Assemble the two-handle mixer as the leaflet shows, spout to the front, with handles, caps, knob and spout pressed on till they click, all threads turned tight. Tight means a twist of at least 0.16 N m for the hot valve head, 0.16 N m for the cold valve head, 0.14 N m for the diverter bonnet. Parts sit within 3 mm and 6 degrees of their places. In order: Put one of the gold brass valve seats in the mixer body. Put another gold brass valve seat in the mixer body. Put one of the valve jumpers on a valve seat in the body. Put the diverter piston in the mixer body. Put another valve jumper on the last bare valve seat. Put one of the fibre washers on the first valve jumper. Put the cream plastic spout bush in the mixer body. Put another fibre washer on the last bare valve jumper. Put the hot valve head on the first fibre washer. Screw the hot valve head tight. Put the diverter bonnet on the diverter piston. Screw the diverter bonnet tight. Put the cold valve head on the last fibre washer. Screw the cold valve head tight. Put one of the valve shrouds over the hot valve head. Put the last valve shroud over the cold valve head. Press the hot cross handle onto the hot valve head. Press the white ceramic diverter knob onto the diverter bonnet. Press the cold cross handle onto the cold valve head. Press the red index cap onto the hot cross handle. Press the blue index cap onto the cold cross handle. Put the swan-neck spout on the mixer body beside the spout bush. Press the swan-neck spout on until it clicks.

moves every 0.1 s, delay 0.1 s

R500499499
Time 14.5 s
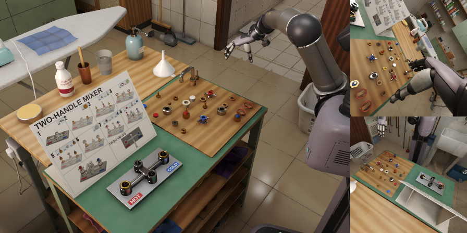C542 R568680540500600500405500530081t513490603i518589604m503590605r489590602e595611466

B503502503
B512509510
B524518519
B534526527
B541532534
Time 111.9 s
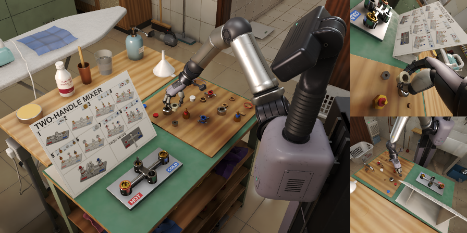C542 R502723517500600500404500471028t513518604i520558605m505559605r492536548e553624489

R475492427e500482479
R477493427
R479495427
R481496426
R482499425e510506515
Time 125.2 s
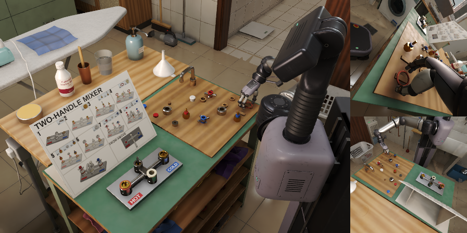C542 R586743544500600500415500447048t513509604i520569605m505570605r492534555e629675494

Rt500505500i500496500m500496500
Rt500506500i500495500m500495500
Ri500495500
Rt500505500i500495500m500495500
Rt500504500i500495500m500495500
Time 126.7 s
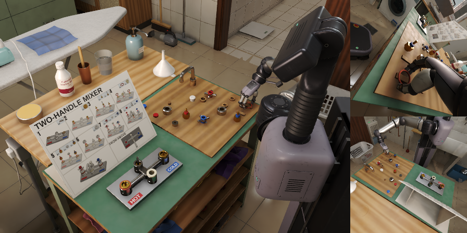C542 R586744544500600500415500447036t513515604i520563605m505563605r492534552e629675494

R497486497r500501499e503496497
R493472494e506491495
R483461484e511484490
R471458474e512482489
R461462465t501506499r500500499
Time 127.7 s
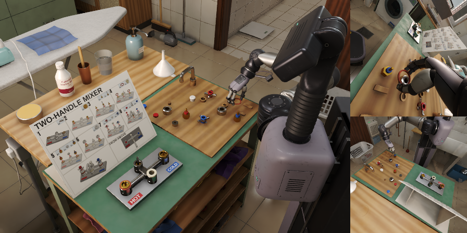C542 R569726529500600500415500447036t513515604i520563605m505563605r492535549e634666489

R446488452
R446490452
R446492452
R446493451
R446495451
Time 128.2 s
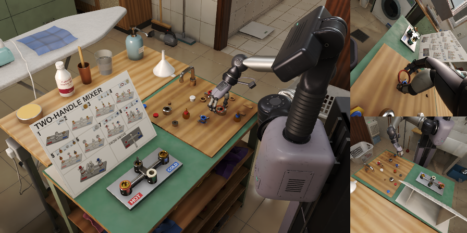C542 R546720509501600501415501447036t513515604i520563605m505563605r492536549e629662493

R446496451
R446498451
R446499451
R447500451
R447502451
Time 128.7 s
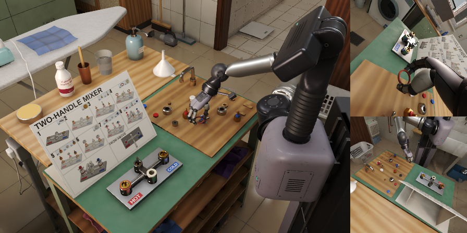C542 R525719491501600501415501447036t513515604i520563605m505563605r492536549e615660504

R446504451
R446506451
R447509452
R450512455
R459515462
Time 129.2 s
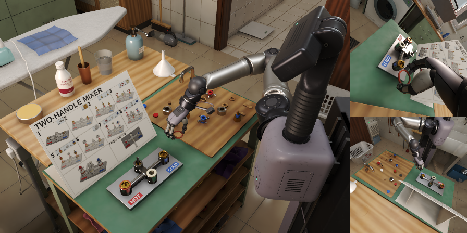C542 R504721472501600500415501447036t513515604i520563605m505563605r492536549e590666513

R471517472
R483514483
hold
hold
hold
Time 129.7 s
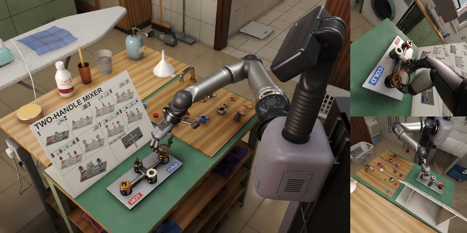C542 R492727462500600500415500447036t513515604i520563605m505563605r492536549e574672513

hold
hold
hold
R501499499
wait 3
R501500499
R501502499
R500505499
R500507499
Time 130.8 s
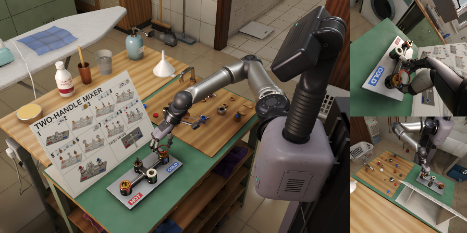C542 R492727462500600500415500447036t513515604i520563605m505563605r492536549e574672513

R500507499
R500507499
R500507499
R500507499
R500507499
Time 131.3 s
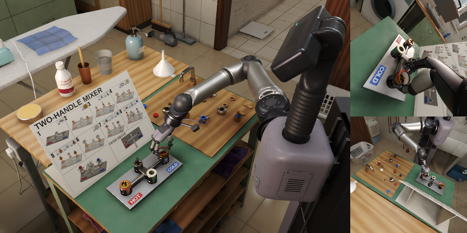C542 R492730462500600500415500447036t513515604i520563605m505563605r492536549e574673513

R500507499
R500507499
R500505499
R500504499
R500503499
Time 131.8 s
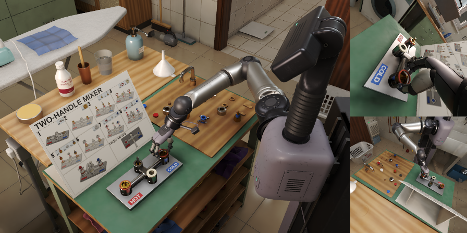C542 R492733462500600500415500447036t513515604i520563605m505563605r492536549e573674513

R500503499
R500503499
hold
R500503499
R500503499
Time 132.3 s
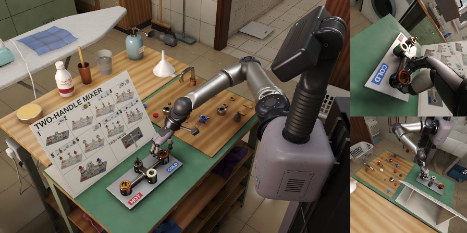C542 R492734462500600500415500447036t513515604i520563605m505563605r492536549e573674513

hold
hold
R500501499t501505500i499497500
Rt500501500i500499500m500499500
Rt500499500i500501500m500501500
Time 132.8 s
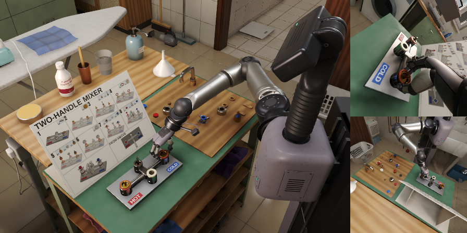C542 R492735462500600500415500447035t513515604i520563605m505563605r492536549e573674513

Rt500498500i500502500m500503500
Rt500497500i500504500m500504500
Rt500497500m500504500
hold
Rr500499502
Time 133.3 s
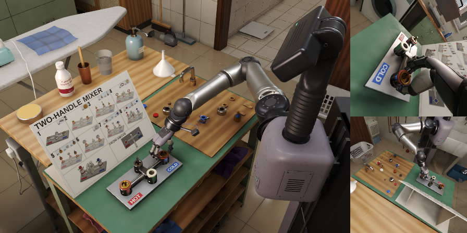C542 R492735462500600500415500447042t513512604i520566605m505566605r492536549e573674513

Ri500501500m500501500r500499504
Rr500499504
Rr500499504
Rr500499503
hold
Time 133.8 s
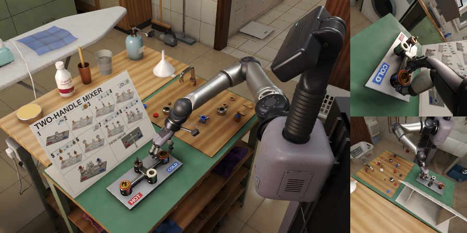C542 R492735462500600500415500447045t513510604i520568605m505568605r492534553e573674513

Rr500500502
Rr500500501
R500496499
R500484499
R502472503
R507466517500499500500
R513467534t500504500i500497500m500497500
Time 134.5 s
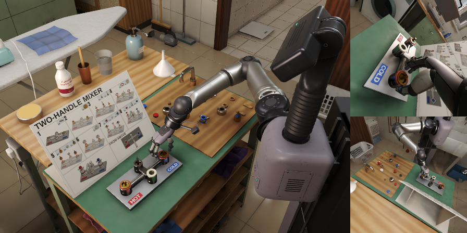C542 R492731462500600500415500447045t513510604i520568605m505568605r492534555e574673513

R518475550500498500500t500505500i499498500m500498500
R521483559500498500500t500503500i500497500m500497500
R523490563500498500500t500504500i499498500
R524495565500498500500t500507499i500496499m500496499r500500498
R524498566500498500500t500499500i500499500m500499500r500500501e531488494
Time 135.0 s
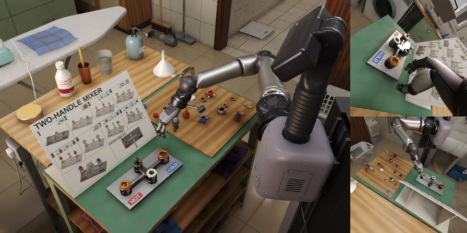C542 R499722480500600500416500445038t513514604i520565605m505565605r492534555e588667513

R524501566500498500500t500498500i500501500r500500501e525491495
R524504566501498500500r500500501
R524506566501498500500
R524511564501498500500
R522515560500498500500
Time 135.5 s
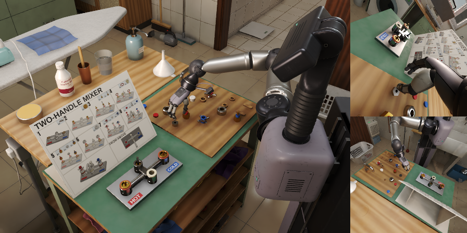C542 R508723507500600500418500443037t513515604i520565605m505564605r492534556e598665511

R517519547500498500500
R512519533
R507514518
hold
hold
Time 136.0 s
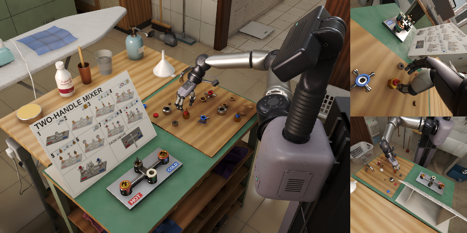C542 R515729525500600500419500441037t513514604i520565605m505564605r492534556e597666511

R500501500
hold
hold
hold
R500501499
R500510499
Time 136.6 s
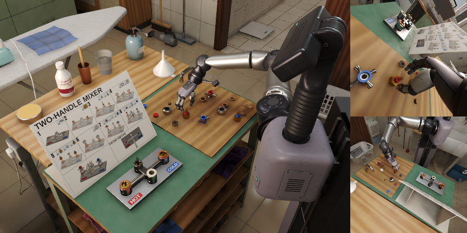C542 R515730526500600500419500441037t513514604i520565605m505564605r492534556e597666511

R500520499500501500500
R499526499
R499527499
R500522499
R500516500
